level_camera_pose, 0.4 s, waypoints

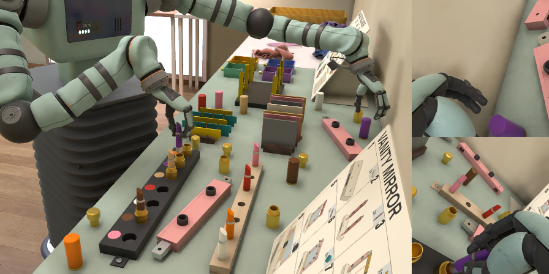R -57 406 863, 0 100 0, 87 0 -50, 8, tips 12 30 105, 20 49 105, 5 51 105. L 463 432 1072, -1 100 0, -62 0 78, 47, tips 12 -9 105, 20 -69 105, 6 -69 106. Base. Camera 513, 1 43 90, 100 -1 0
R486602466500600500587500450008t500500500i500500500m500500500 L616608518499600500438500578047t500500500i500500500m500500500 B500500500

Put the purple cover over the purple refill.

R486604466500600500587500450000t500511497i500495498m500495498 L616617518499600500438500578035t500494500i500505500m500507499
